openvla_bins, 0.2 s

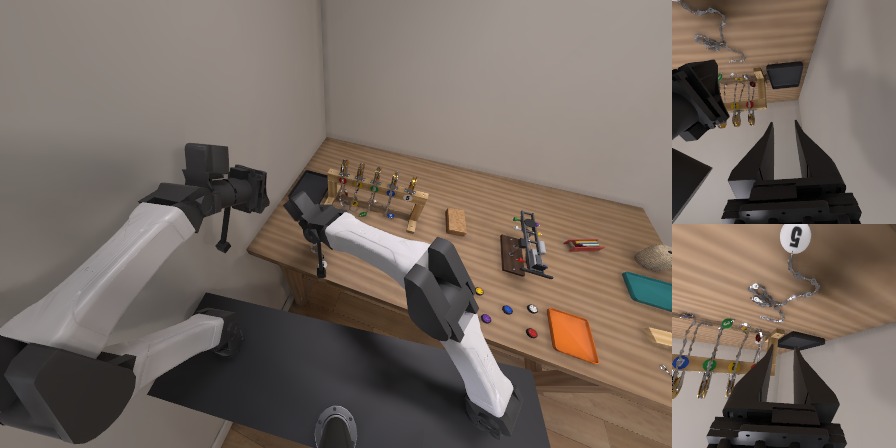R -46 25 718, 1 -18 98, -100 0 1, 28. L -200 -58 603, 26 -26 93, -94 -28 19, 28. Camera 1497, 0 -59 -81

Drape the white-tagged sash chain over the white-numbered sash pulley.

124 131 129 128 128 128 94 128 128 128 128 128 128 97
